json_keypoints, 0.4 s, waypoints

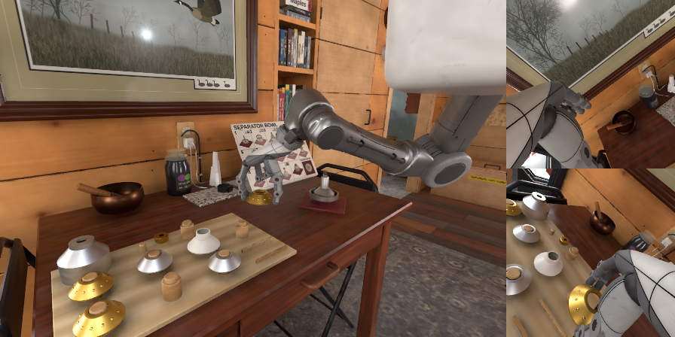R 462 -51 131, 0 0 -100, 93 38 0, 63, tips 12 11 134, 25 90 136, 7 91 135, -11 46 60. L 646 193 603, 0 0 -100, -100 0 0, 104, tips 9 10 133, 25 -112 135, 7 -113 135, -11 -113 131. Camera 25 315 351, 76 -60 -25, -62 -79 0
{"right": {"points": [463.0, -51.2, 251.2, 423.9, -66.5, 131.3, 501.0, -34.9, 131.1], "thumb": [12.1, 11.0, 133.8], "index": [25.5, 89.8, 135.6], "middle": [6.8, 91.4, 135.1], "ring": [-10.7, 46.3, 60.1]}, "left": {"points": [646.5, 192.8, 722.8, 584.5, 192.7, 602.9, 708.2, 192.7, 602.7], "thumb": [8.8, 9.9, 133.1], "index": [24.9, -112.5, 134.8], "middle": [6.5, -112.6, 135.3], "ring": [-11.4, -113.1, 131.3]}}

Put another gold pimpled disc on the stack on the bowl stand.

{"right": {"points": [482.1, -157.5, 259.3, 447.9, -165.9, 139.5, 514.6, -149.2, 139.0], "thumb": [11.1, 22.2, 132.8], "index": [25.1, 84.1, 135.0], "middle": [6.8, 85.5, 134.4], "ring": [-10.7, 46.1, 60.4]}, "left": {"points": [646.5, 192.2, 722.8, 584.6, 192.3, 602.8, 708.3, 192.2, 602.7]}}
